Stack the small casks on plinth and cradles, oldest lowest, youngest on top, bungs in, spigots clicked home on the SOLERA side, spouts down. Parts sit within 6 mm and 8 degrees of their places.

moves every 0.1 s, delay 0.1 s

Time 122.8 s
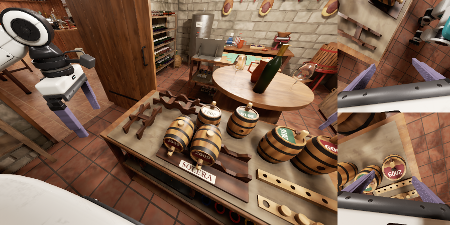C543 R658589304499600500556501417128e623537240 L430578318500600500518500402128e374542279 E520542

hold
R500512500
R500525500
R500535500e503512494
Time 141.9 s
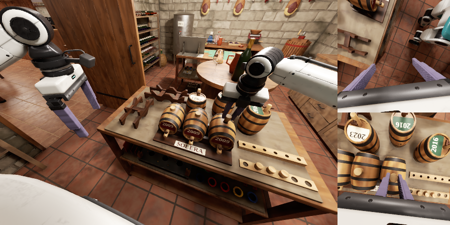C543 R568595340509597524594500466027e604538262 L430578318500600500518500402128e374542280 E520542

R500512500
R500511500
R500509500
R500505500
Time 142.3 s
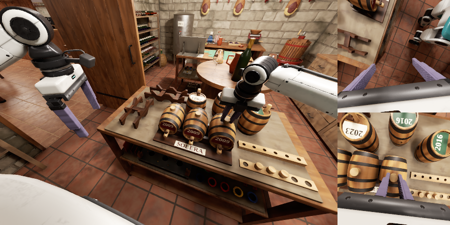C543 R568600340509597524594500466027e605541262 L430578318500600500518500402128e374542280 E520542

hold
hold
R500501500500500500515
hold
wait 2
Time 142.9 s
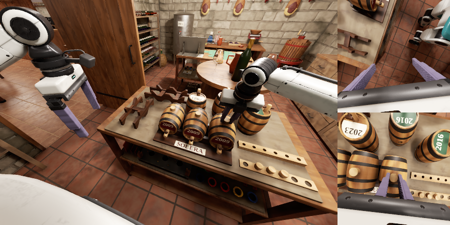C543 R568601340509596525594500466027e605541262 L430578318500600500518500402128e374542280 E520542

R500500500
hold
R500495500 L496503506
R500487500 L490509517
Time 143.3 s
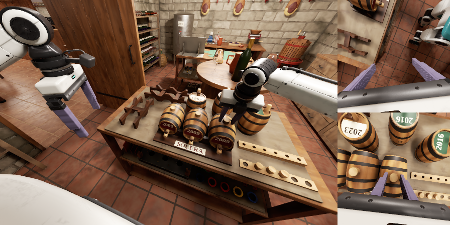C543 R568601339509597524594500466042e605542262 L430578318500600500518500402128e374542280 E520542

R502478496 L483516528
R505470490500501500500e507483493 L476521538
R513471476499502501500e518484482 L473524542
R523481457497504503500e529493471 L472525544
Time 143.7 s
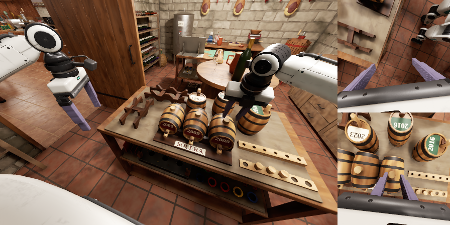C543 R569590336509596525594500465042e606537260 L422586332500600499518499402128e374543279 E520542

R529491445495506504500e535500461 L473525545
R530494442495507503500e533500457 L473525545
R530494442494507503500e529499455 L472526545
R530494441493508503500 L472525546
